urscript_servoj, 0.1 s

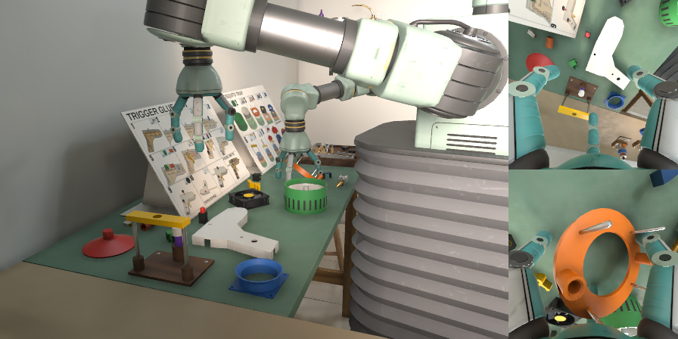R joints 82 37 -95 96 -128 99 44, 515 -199 22, 0 -2 -100, -97 26 0, 131, tips 0 -74 147, 64 37 147, -63 37 147. L joints 110 38 -101 96 -110 110 -92, 513 205 220, 0 0 -100, -40 -92 0, 109, tips 0 63 147, 54 -31 147, -54 -31 147. Torso joints 278. Base. Camera -61 838 385, 55 -79 -27, -82 -57 -3
servoj([1.4278, 0.6541, -1.6499, 1.6669, -2.2389, 1.7196, 0.7680]) # right
rq_move(19) # right
set_thumb([0.000, -0.074, 0.147]) # right
set_index([0.064, 0.037, 0.147]) # right
set_middle([-0.063, 0.037, 0.147]) # right
servoj([1.9137, 0.6652, -1.7570, 1.6751, -1.9263, 1.9116, -1.6141]) # left
rq_move(59) # left
set_thumb([0.000, 0.063, 0.147]) # left
set_index([0.054, -0.031, 0.147]) # left
set_middle([-0.054, -0.031, 0.147]) # left
set_torso([0.278])
set_base([0.000, 0.000, 0.0000])

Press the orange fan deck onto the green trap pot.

servoj([1.4147, 0.6617, -1.6437, 1.6749, -2.2459, 1.7012, 0.7783]) # right
rq_move(35) # right
set_thumb([0.000, -0.063, 0.147]) # right
set_middle([-0.060, 0.035, 0.147]) # right
servoj([1.9140, 0.6641, -1.7573, 1.6735, -1.9259, 1.9121, -1.6152]) # left
rq_move(57) # left
set_thumb([0.000, 0.063, 0.146]) # left
set_index([0.055, -0.031, 0.147]) # left
set_middle([-0.055, -0.031, 0.147]) # left
set_base([0.000, 0.000, -0.0004])
